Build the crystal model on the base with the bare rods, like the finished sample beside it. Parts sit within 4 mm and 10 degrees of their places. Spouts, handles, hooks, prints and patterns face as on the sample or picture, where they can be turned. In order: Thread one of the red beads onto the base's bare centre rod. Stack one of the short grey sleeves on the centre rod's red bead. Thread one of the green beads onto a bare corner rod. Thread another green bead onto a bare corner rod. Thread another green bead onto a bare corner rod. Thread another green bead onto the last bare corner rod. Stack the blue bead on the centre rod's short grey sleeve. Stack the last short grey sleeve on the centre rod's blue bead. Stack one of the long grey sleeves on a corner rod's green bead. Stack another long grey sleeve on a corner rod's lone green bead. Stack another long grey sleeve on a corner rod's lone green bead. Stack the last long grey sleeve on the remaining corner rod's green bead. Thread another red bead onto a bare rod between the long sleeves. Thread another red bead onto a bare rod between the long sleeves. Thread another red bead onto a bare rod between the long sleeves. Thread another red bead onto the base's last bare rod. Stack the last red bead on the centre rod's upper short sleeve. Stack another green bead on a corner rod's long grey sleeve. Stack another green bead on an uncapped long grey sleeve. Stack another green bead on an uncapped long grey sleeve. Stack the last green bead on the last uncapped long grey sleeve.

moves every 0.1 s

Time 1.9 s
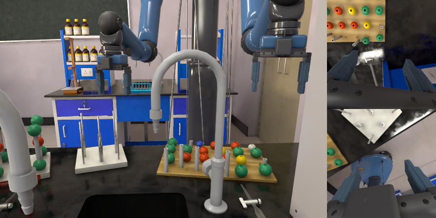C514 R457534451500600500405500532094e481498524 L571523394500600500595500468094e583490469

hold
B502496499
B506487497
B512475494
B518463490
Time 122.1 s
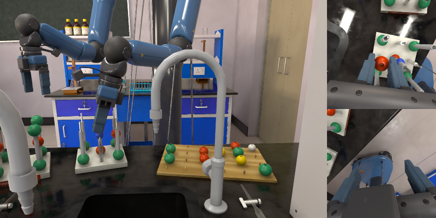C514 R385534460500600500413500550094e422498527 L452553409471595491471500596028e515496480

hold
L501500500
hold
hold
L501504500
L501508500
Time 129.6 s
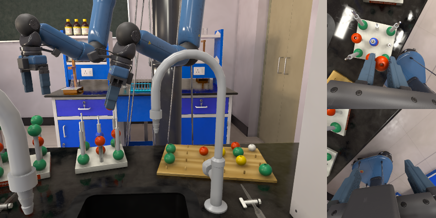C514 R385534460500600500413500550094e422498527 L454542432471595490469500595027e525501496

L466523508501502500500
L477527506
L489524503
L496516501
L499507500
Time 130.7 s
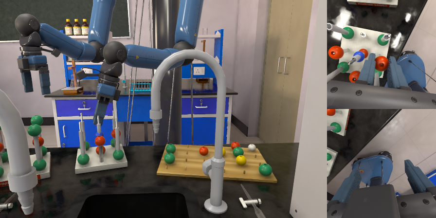C514 R385534460500600500413500550094e422498527 L445556434471595491470500595027e521500494

L500508500
L500510500
L500513500
L500512500
L500508500499500500511
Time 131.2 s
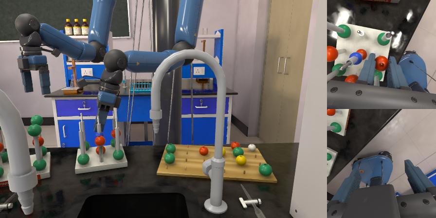C514 R385534460500600500413500550094e422498527 L445562434471595491470500595027e520500494

L500504500
hold
hold
hold
hold
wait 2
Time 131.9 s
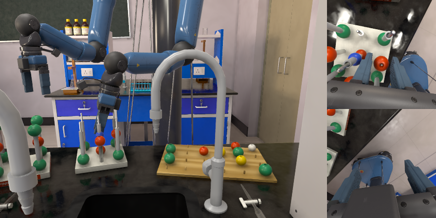C514 R385534460500600500413500550094e422498527 L445563434471595490470501595038e521500494

L500493500
L500484500
L503471500
L506461500
L515461499
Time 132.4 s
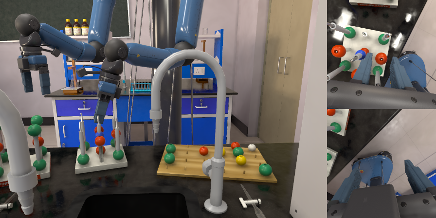C514 R385534460500600500413500550094e422498527 L446551433471595490470501595038e521500495

L526468498501501500506
L538479497
L548489495
L553500495
L553507495
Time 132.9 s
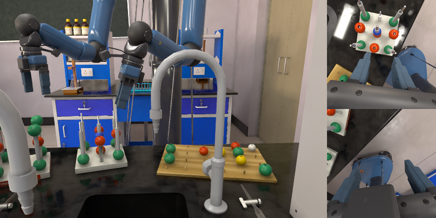C514 R385534460500600500413500550094e422498527 L468541431470595491471500596044e530502501

L552513496
L552516495
L551519495
L551521495
L550523495
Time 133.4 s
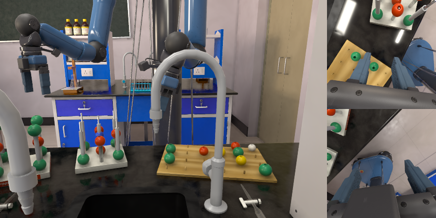C514 R385534460500600500413500550094e422498527 L496550429470595491471500596044e534502511

L549524496
L548525496
L548526495
L546526495
L541524496
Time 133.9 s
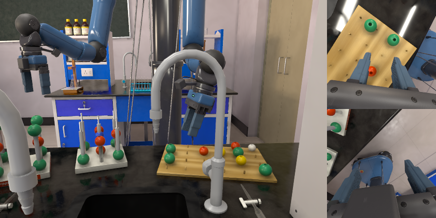C514 R385534460500600500413500550094e422498527 L523563426470595491471500596044e532502511

L530518497
L518511498
L508505499
L503502500
hold
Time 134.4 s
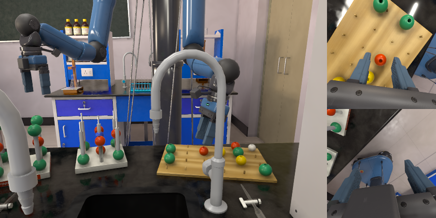C514 R385534460500600500413500550094e422498527 L532569426470595491471500596044e532502508

hold
L500508500
L500517500
L500520500
L500518500500500500481
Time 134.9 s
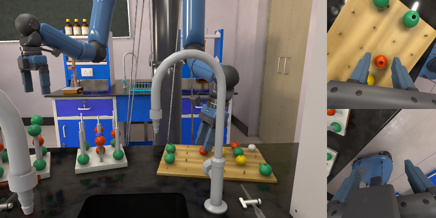C514 R385534460500600500413500550094e422498527 L532575426470595491471500596044e532502507

L500512500
L500506500
hold
hold
L500501500500500500495
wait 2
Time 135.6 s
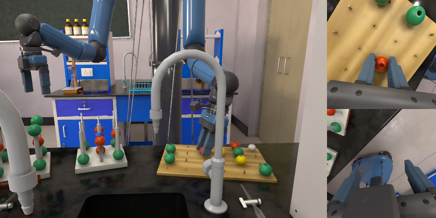C514 R385534460500600500413500550094e422498527 L532578426470595491471500596028e532502506

L500495500
L500488500
L496484500
L490482500
L479478499
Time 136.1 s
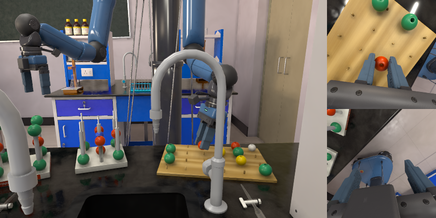C514 R385534460500600500413500550094e422498527 L530572425471595491471500596028e532502508

L469474498
L462472497
L458472496
L456474496
L455475496
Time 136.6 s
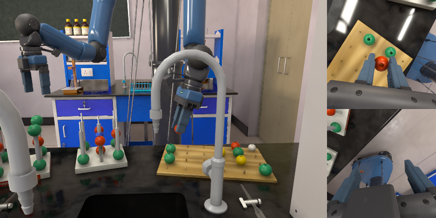C514 R385534460500600500413500550094e422498527 L511559424471595491471500596028e533502509

L455476496
L455477496
L454478496
L453480496
L452482496
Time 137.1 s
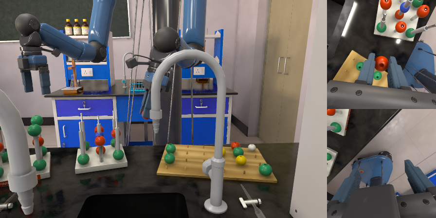C514 R385534460500600500413500550094e422498527 L484545422471595491471500596028e530502500

L452483496
L451485496
L450488496
L450494496
L451499496
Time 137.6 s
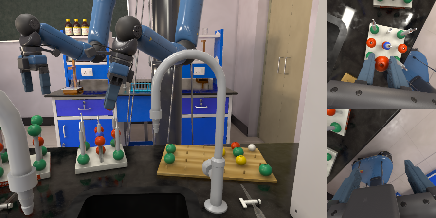C514 R385534460500600500413500550094e422498527 L456538419471595491471500596028e520499488

L456508496
L462517496
L472525498
L483530499
L492526499499499501500
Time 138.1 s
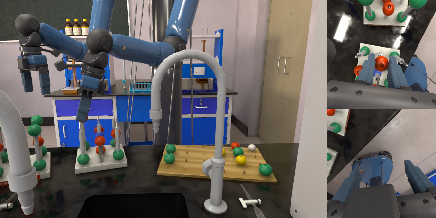C514 R385534460500600500413500550094e422498527 L437549418471595492471500596028e510495481

L498517500
L501509500
hold
hold
hold
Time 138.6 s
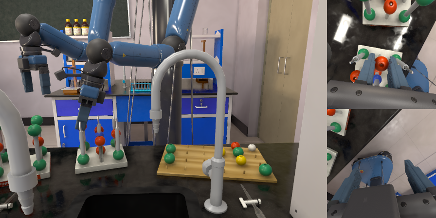C514 R385534460500600500413500550094e422498527 L437554418470595490470500595028e510495481

L500504500
L500508501
L500508501
L500508500
L500511500
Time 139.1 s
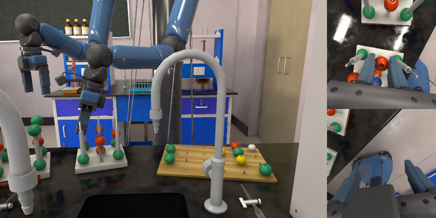C514 R385534460500600500413500550094e422498527 L437558418470595491470500595028e509495481

L500513500
L500511500
L500508500500500500510
L501505500
hold
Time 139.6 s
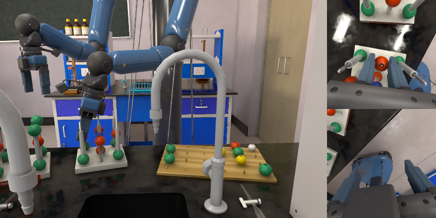C514 R385534460500600500413500550094e422498527 L437563418470595491470500595034e509495480

hold
hold
hold
L500493501
L500484501
L504472501
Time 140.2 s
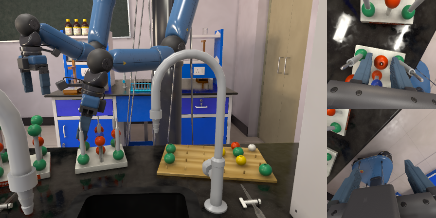C514 R385534460500600500413500550094e422498527 L437559418470595491470500595038e509495481

L510463501500499500500
L521462503500498500500
L532468505500496500500
L542478506500495501500
L548486506500494501506
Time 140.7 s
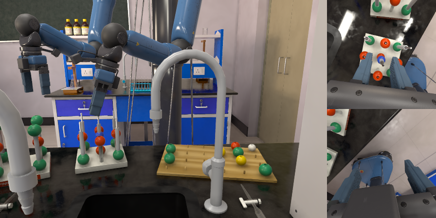C514 R385534460500600500413500550094e422498527 L450542420470595488465500594038e518499488

L552494507500493500500
L553500507500493500500
L553505507500494500500
L553508507500494500500
L552510507500494501500
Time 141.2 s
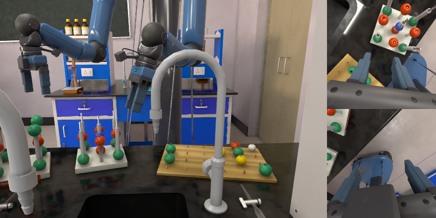C514 R385534460500600500413500550094e422498527 L476542423470594485455500589044e531502503

L552512507500494501500
L552513507499493500500
L551513507499493500500
L551515507500494500500
L550516507500494500500
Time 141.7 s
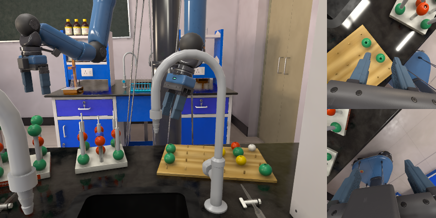C514 R385534460500600500413500550094e422498527 L508549428470594481444499583044e534501518

L550517507499494500500
L548517506499494500500
L532511504500496499500
L512504501
L502501500
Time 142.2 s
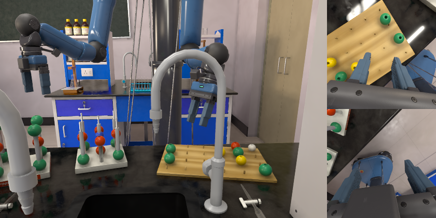C514 R385534460500600500413500550094e422498527 L527555430472593478437500578044e530500522

hold
hold
L500494500
L502489500
L508491498500500499500
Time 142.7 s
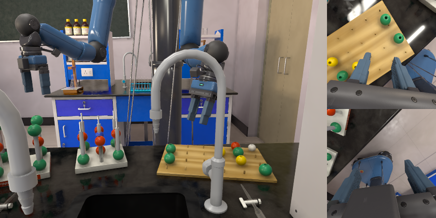C514 R385534460500600500413500550094e422498527 L527553430472593478437500578044e530500522

L516496497501499498500
L528506496503499497500
L539515498504500496500
L544521502504500495500
L545525507504499495500
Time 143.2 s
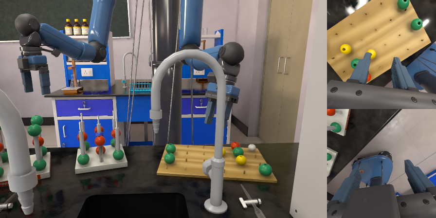C514 R385534460500600500413500550094e422498527 L544558429478596482437500578044e529501515

L542526511504499495500
L536523514503500495500
L525517512502500496500
L515510509502500497500
L507505504
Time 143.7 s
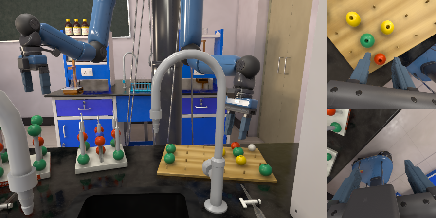C514 R385534460500600500413500550094e422498527 L561569435485598487436500577044e529502511

hold
hold
L500499500
L500501501
L500508501
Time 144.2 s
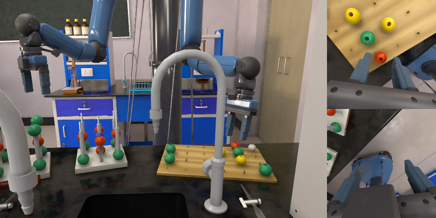C514 R385534460500600500413500550094e422498527 L561570435485598488436500577044e529502511

L501515500
L501519500
L500518500500500500480
L500512500
L500506500
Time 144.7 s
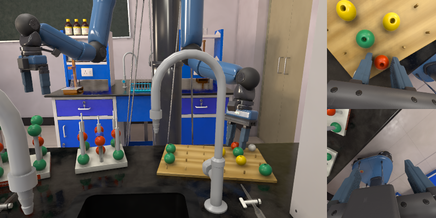C514 R385534460500600500413500550094e422498527 L561578435485598488436500577032e530502510

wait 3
L500501500500500500495
hold
hold
L500495500
L499487500
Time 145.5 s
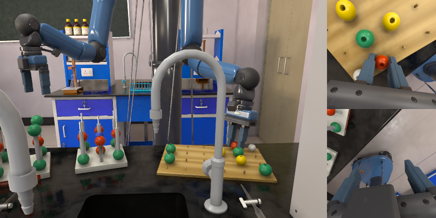C514 R385534460500600500413500550094e422498527 L561577435485598488436500577028e530502510

L495479500
L488473499
L475471497500502500500
L463472495500503500500
L456476494500503501500
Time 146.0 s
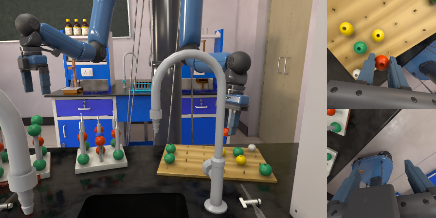C514 R385534460500600500413500550094e422498527 L551564434486598488438501579028e529501515

L454480494500503501500
L453483494500503501500
L451485494500503501500
L450486494500503501500
L451487493500504501500
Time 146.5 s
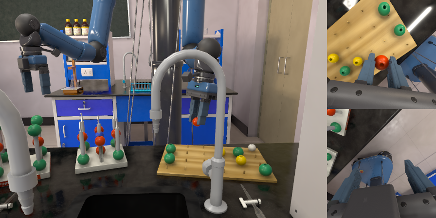C514 R385534460500600500413500550094e422498527 L524554431485598489443501582028e533501517

L450488493500504501500
L450488493500503501500
L450489493500503501500
L449490493500504501500
L449491493500504500500
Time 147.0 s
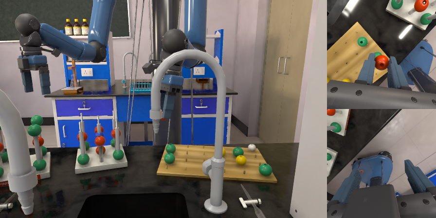C514 R385534460500600500413500550094e422498527 L497548427484598490449500586028e534502508

L450491493500503500500
L449491493500503501500
L449492493500503501500
L449492493500504501500
L450492494500504501500
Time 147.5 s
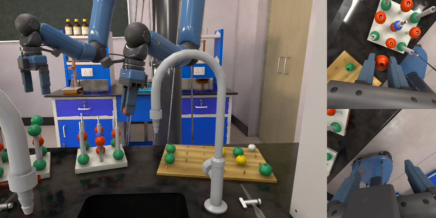C514 R385534460500600500413500550094e422498527 L469544424484598491454500589028e524501493

L454493494500503500500
L459494495500502500500
L470495496500502501500
L482497498
L492499499
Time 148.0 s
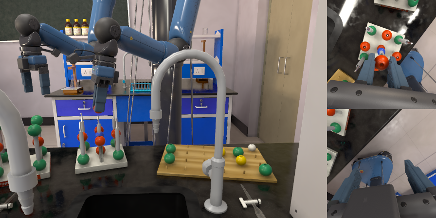C514 R385534460500600500413500550094e422498527 L450541421483598492458500591028e513497484

hold
hold
hold
L501503501
L502507502
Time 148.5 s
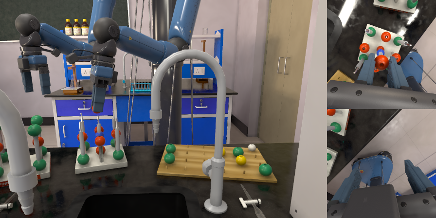C514 R385534460500600500413500550094e422498527 L449541421483598492458500591028e513497484

L502507502
L501505501
L500504500
L500506500
L501510500
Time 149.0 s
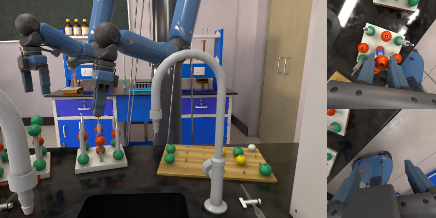C514 R385534460500600500413500550094e422498527 L450545422482598492458500591029e514497485

L500513500
L501512500
L501509500500500499510
L501506501
L501503501500500500500
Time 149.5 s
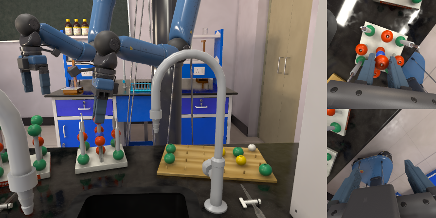C514 R385534460500600500413500550094e422498527 L450550422483598492458500591028e514497485

hold
hold
hold
hold
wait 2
L500492499
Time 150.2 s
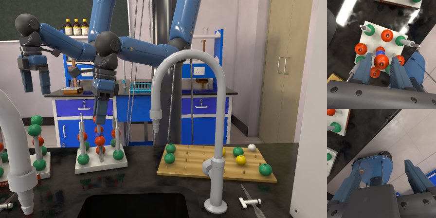C514 R385534460500600500413500550094e422498527 L450550422483598492458500591038e514498485

L502485499
L509480498
L518480496500500501500
L532485492499499502500
L545493489499498502509
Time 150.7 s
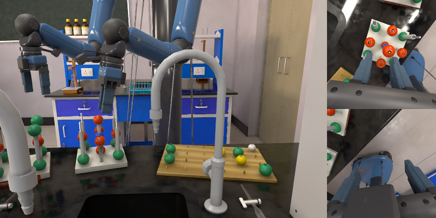C514 R385534460500600500413500550094e422498527 L458541420481598491457500590038e518499487

L551499488499498502500
L552504488
L552508488499499501500
L551510487499498502500
L551511487499498502500
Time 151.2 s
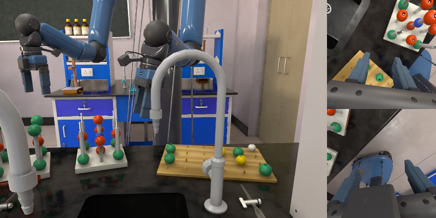C514 R385534460500600500413500550094e422498527 L487544413477597489455500589047e528501493

L551512488499498502500
L551514488498498501500
L550514488498499501500
L550514487499499502500
L550515487499498501500
